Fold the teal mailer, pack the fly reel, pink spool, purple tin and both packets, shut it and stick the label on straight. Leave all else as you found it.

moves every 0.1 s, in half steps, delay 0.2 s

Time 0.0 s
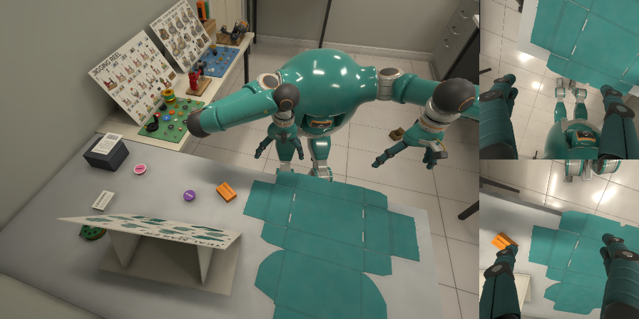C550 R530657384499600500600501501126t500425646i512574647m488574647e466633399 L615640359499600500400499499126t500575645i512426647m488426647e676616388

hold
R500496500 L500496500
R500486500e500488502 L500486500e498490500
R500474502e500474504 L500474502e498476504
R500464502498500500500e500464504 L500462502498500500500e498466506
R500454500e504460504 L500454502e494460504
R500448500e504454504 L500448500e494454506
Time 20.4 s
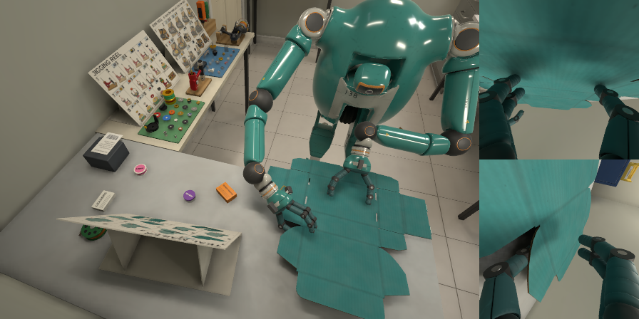C550 R546683328564544437554416496061t500459646i512538646m488538646e517642438 L593691363476565428596505473113t500565646i512433645m488437647e681658394

R540488501494492502500 Lt500498500
R542476511487486504500t500504500 Li500509502
R532468527473480509500 Li500510502
R520462540465474514500
R515464550462470517500e476512542 Lt500497500i500510502
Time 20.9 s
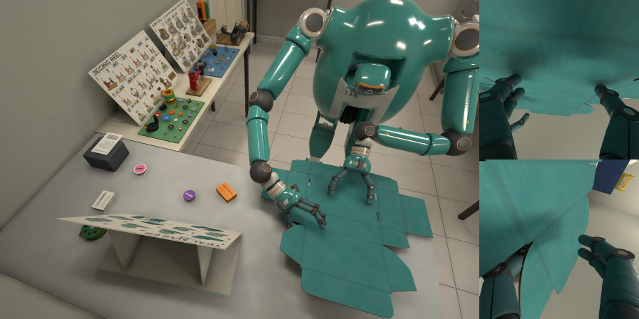C550 R554680329567541438556417506061t500460645i512538646m488538646e517644438 L593690362476565428596506473113t500565645i512435646m488437647e681658394

R511466551462470517500e477508539 Li500511503
R509472556462466517500t500504500 Lt500496501
R505476558459460516500t500504500 Li500512503
R503484558459458516500
R505488558461458515500t500504500 Lt500496501i500513503
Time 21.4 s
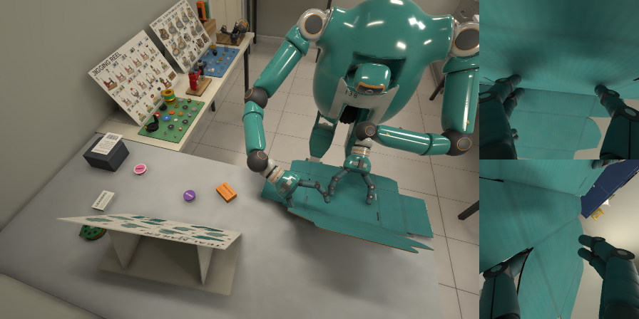C550 R558671343579531447559437550060t500461645i512538646m488538646e513647448 L593690362476565428596506473112t500565645i512434646m488437647e681658394

R505492559463460515500
R507496559467466513500t500504500 Lt500496501i500514503
R510504560474474511500 Li500514503
R512510561482480508500e487508536 Lt500498501i500514503
R514518559487486506500e488510544 Li500514503
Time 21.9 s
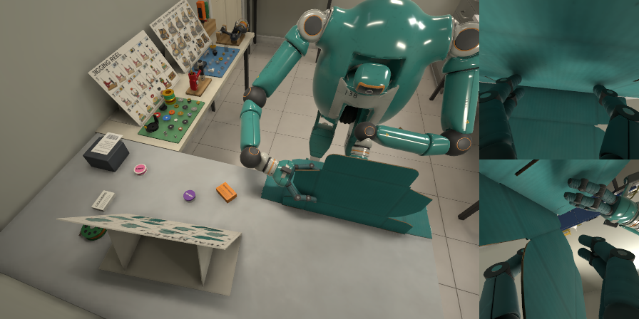C550 R560669359591527467541467585060t500460646i512538646m488538646e512649452 L592691362476565428596506473109t500562646i512435646m488437647e681658394

R514524554491492503500e495516546 Lt500500501i500515503
R513524544e500516542
R510518528498498501500e499510528
R497500492503500501500 Lt500500499i500515502
R485484456507504502500 Lt500501499
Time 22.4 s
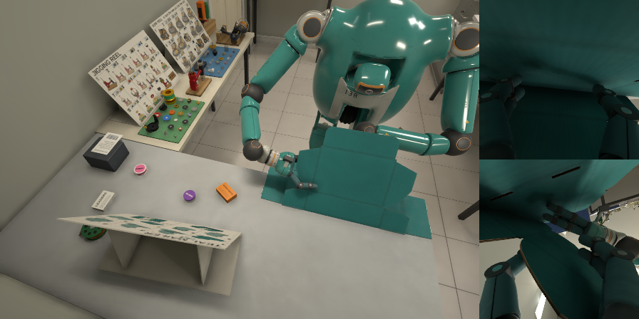C550 R563673374592528472534477591059t500461646i512538646m488538646e510652463 L592690362476565428596506473109t500562647i512436647m488437647e681658394

R476476428512508504500 Li500515502
R470482417515508506500
R460496419516510509500 Lt500501500
R448516429517510513500t500500499
R435532450518510515500t500499499 Lt500501500i500515502
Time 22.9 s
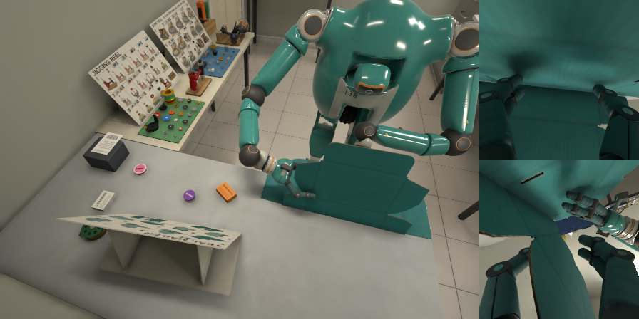C550 R558670359590533471539471587057t500464646i512538646m488538646e510647452 L592691362476565428596506473109t500563646i512437647m488437647e681658394

R428544480517510518500t500498500
R437552519511512520500t500497500e474490524
R457552548505512521500
R490528565499510523500t500499500
R519498563493508523500
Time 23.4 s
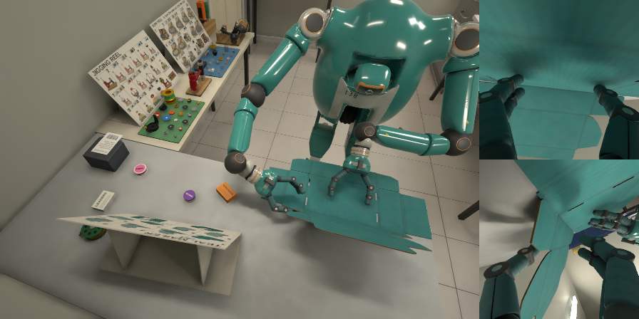C550 R541681354580551468552467579059t500461645i512538646m488538646e510639443 L592691362476565428596506473109t500564646i512438647m488437647e681658394

R540478556489502523500 Li500512503
R553474545484498522500
R563478529481494519500
R569486517481492519500 Li500512502
R569496498481492519500
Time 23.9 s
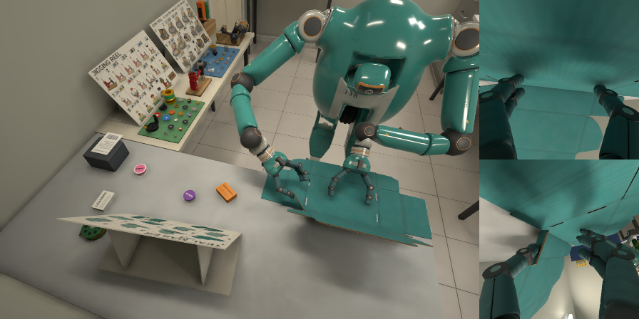C550 R548679368566563459560487579061t500460645i512538646m488538646e500641465 L592690362476565428596506473110t500564646i512438647m488437647e681658394

R566504484483492518500t500502500 Li500511502
R557512474485492518500t500502501
R542514473488494515500
R523510482492496509500
Rt500501500 Li500510502
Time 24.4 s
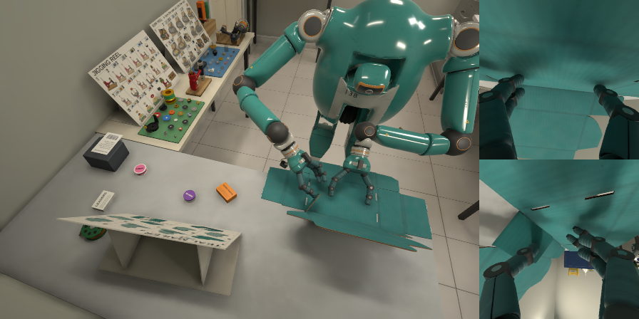C550 R565680366558566454554510583060t500461646i512538646m488538646e501642463 L592690362476565428596506473110t500564646i512438647m488437647e681658394

R500502500500500500500
Li500510501
hold
R498498501 Li500509501
R489482518t500500499
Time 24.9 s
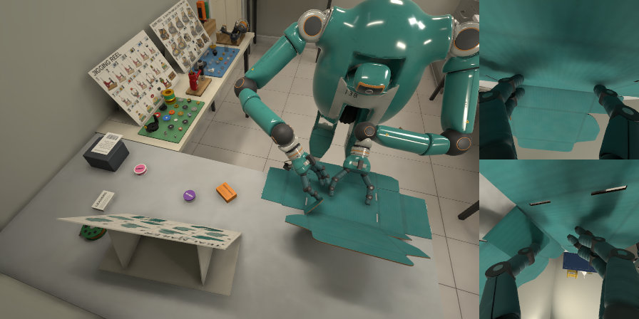C550 R567681365557567453554513583059t500462646i512538646m488538646e503643461 L592690362476565428596506473110t500564646i512438647m488437647e681658394

R486468539499500504500 L506510498
R505472566501498521500t500499499 L511498494
R533486586500494538500t500499500 L519486487508500491500
R557502593500492549500 L535486478529502486500
R569514591498492556500 L549492471548502480500i500496500
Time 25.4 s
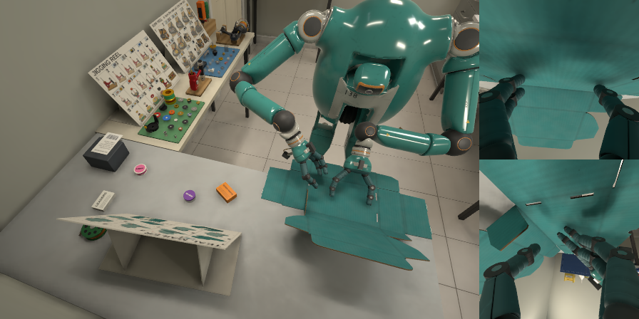C550 R567676376550573453551519584059t500462645i512538646m488538646e498640466 L594690361477566429596504474107t500564646i512443647m488437647e681658394

R574520589497492560500 L554498467558504478500i500492499
R570524582498494558500e574554426 L553504469561504479500i500492499
R561544562499496547500 L546512474552504485500i500495499
R550568536500496536500 L535518480540502488500
R527578491501498521500 L520522489525500492500
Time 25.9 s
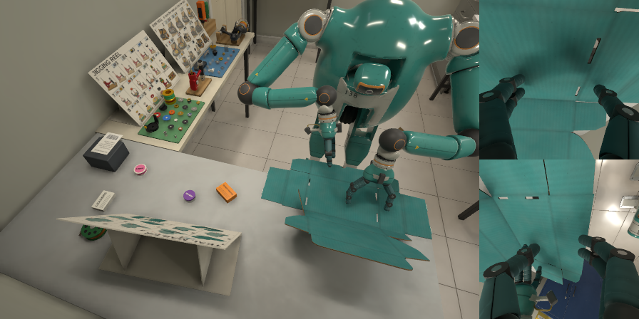C550 R583680399513587453530542586059t500461645i512538646m488538646e506645456 L607689354489593466596501472109t500564646i512439647m488437647e686650386

R504566454 L508522497
R493520454 L503522501501500497500i500504501
R493472467502498499500 Li500505501
R494442477504498499500
R494434477504500499500 Li500506502
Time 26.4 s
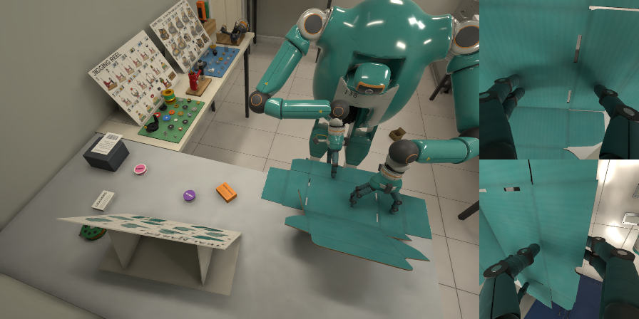C550 R587692394502588453523546586060t500461645i512538646m488539647e517651450 L610691353493598480596501471112t500565645i512434646m488437647e686647384

R490436465504500501500m500496500 L505522503
R489442455504500501500m500495500 Li500507502
R485454444504500501500i500496500m500494500e502472463
R483466436505500503500m500493499e504474467 Lt500499501i500508503
R481482431505498503500i500493499m500492499e505476471 Li500509503
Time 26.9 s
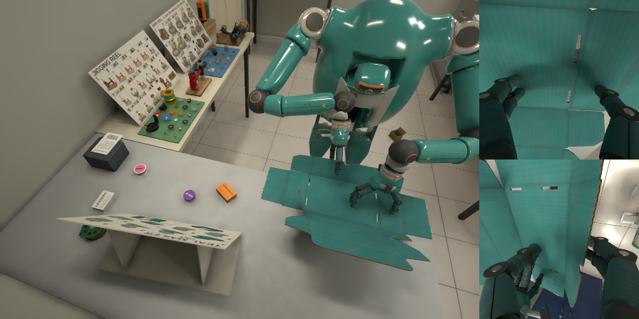C550 R585678386502590456522542588064t500461645i512542647m488542647e516644440 L610691353493598480596501471112t500565645i512434645m488437647e686647384

R480496429504500501500i500492499 Lt500498501
R482508441504500499500i500491499m500493499 Li500510503
R486510454i500491499m500494500
R492508471i500490499m500495500 Li500511503
hold
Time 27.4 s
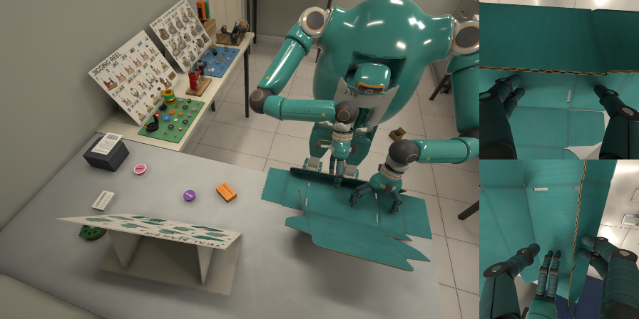C550 R580677371502592461522538590061t500461645i512542647m488537646e518639434 L610691353492598480596502471112t500565645i512434646m488437647e686647384

Ri500490499m500498500 Lt500497500i500512502
Ri500491500m500501500
R500498500i500491500m500504500
R504486524 Li500513503
R507474552496500501500
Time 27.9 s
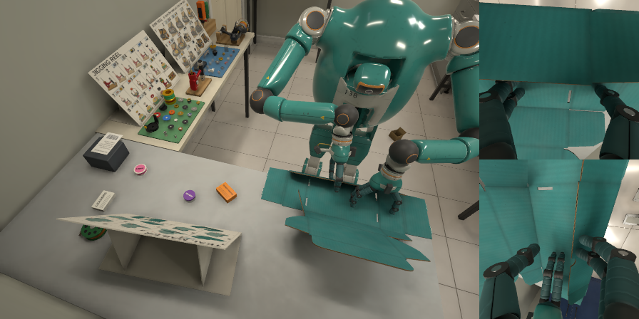C550 R580677369502592461522538590058t500461645i512538646m488534646e518638433 L610691353492598480596502471113t500565645i512435646m488437647e686647384

R495462573494502502500 Lt500496502i500514503
R480456583499510496500i500497500
R464472574508532485500i500499500e462494538 Li500515503
R455494560517556475500i500504500e462494543 Lt500495502
R453508548523566469500i500506500e458490546 Lt500495501i500516503
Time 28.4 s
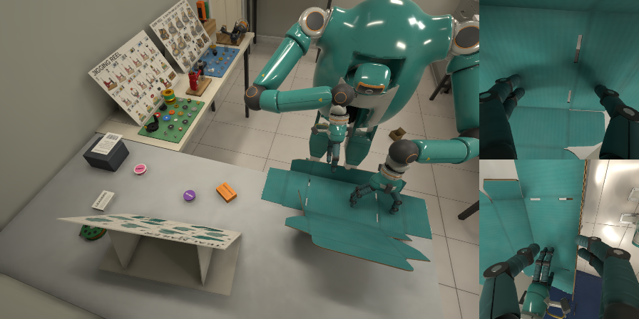C550 R578668386501591459528539588056t500461645i512531646m488537646e513638438 L610691353492598480596502471112t500565645i512435646m488437647e686647384

R453512543524568466500i500506500e464498555
R455514543523570467500
R455514543523570469500 Lt500494501i500517503
R453514541523568469500
R453514541523568467500 Li500518503
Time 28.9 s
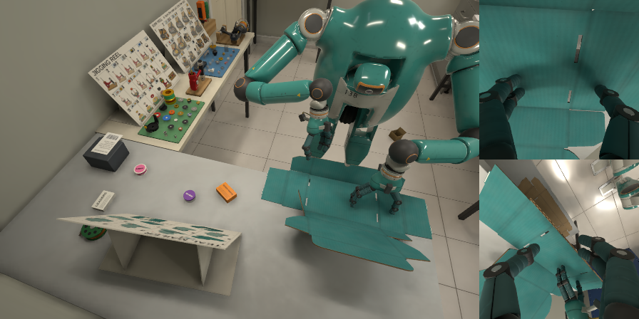C550 R565671399508597475582507557059t500461645i512537646m488537646e503638452 L610691353492598480596502471112t500565645i512435646m488437647e686647384

R453516541523568467500
R453518541521568470500e488514597 Li500519503
R456532538514562472500e497518604 Lt500493502
R458548533505552477500e504516613
R471554520494530489500e511516589 Li500520503
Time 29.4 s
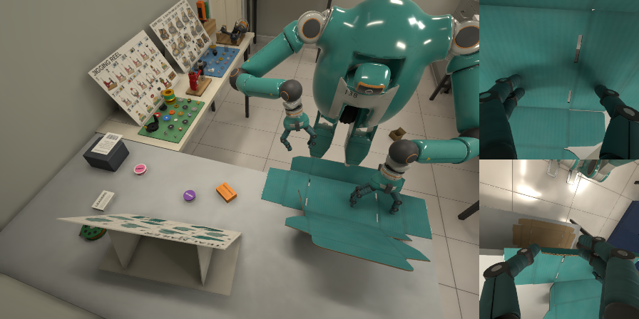C550 R553675411525595484596474496059t500461645i512538646m488537646e498642475 L610691353492598480596502471112t500565645i512435646m488437647e686647384

R482550504487512500500 Lt500492502
R490532491487502504500
R489510479487500506500 Li500520503
R481502462482500508500
R473502450480500509500 Li500521503
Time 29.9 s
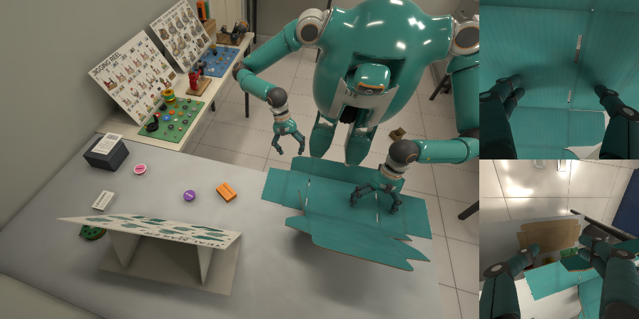C550 R547686413527592473592467479059t500461645i512538646m488537646e500646496 L610691353492598480596502471112t500565645i512436646m488437647e686647383

R472500442 Lt500492502
R478498434500500500500 Lt500491502
R493498429508500497500 Li500521503
R510500431511500496500 Lt500491501i500521503
R528498438513500496500
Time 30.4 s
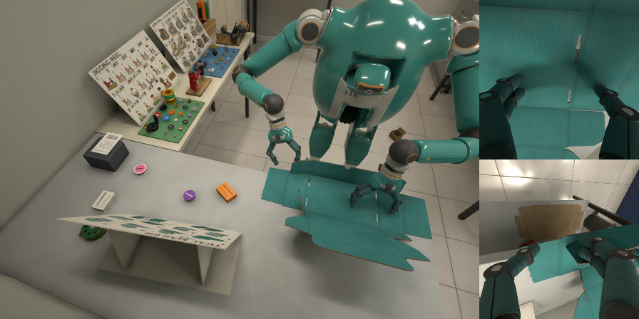C550 R541686399524590465593468482060t500461645i512538646m488538646e500646490 L610691353492598480596502471111t500565646i512436646m488437647e686647383

R543498445517500494500m500501501e527514413 Li500522503
R553500457519500494500m500501501
R561500467519500494500 Lt500491502
R557500481515500495500
R545500491509500497500 Li500522503
